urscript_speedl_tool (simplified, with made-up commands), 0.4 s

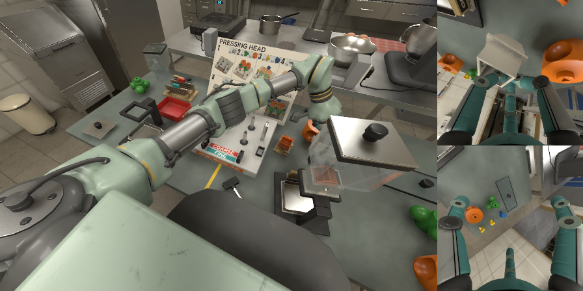R 499 111 97, 35 83 43, 89 -44 12, 142, tips 0 -82 147, 71 41 147, -71 41 147. L 381 435 381, 47 84 -28, -37 47 80, 0, tips 0 6 144, 6 -3 145, -6 -2 144. Base. Head 27 52. Camera 565, 0 79 61, 100 0 0

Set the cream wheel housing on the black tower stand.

right: speedl(in_tool([0.000, 0.000, 0.000, 0.00, 0.00, 0.00]), a=5)
right: rq_move(0)
right: set_thumb([0.000, 0.000, 0.000])
right: set_index([0.000, 0.000, 0.000])
right: set_middle([0.000, 0.000, 0.000])
left: speedl(in_tool([0.122, 0.007, -0.147, 0.01, 0.01, -0.01]), a=5)
left: rq_move(217)
left: set_thumb([0.000, -0.004, 0.001])
left: set_index([-0.003, 0.003, -0.001])
left: set_middle([0.002, 0.003, 0.000])
set_base([0.000, 0.000, 0.000])
set_head([0.00, 0.00])
